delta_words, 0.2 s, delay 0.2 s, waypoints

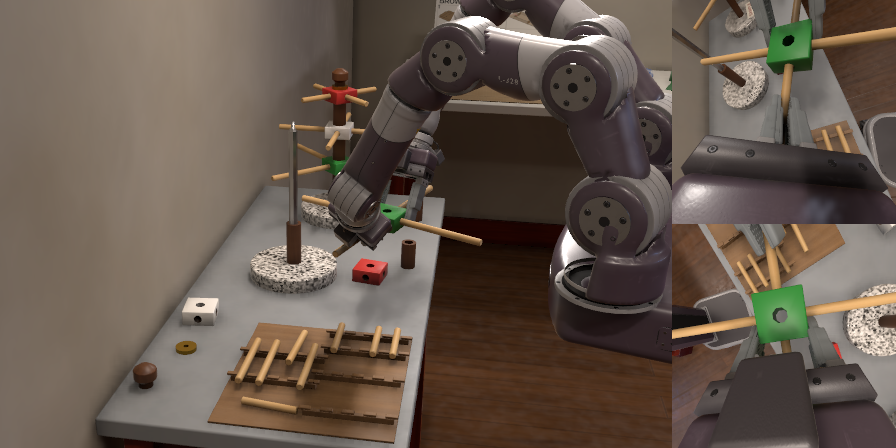R 111 576 1460, -26 87 -42, -86 -1 51, 57. L 54 574 1361, 9 61 79, 75 47 -46, 10. Base. Camera 763, 0 38 93, 100 -1 0

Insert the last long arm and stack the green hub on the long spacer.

R left 3 down 1 near 6 tipnear 1 close 10 L up 1 near 2 tipaway 0 open 24 B500501500
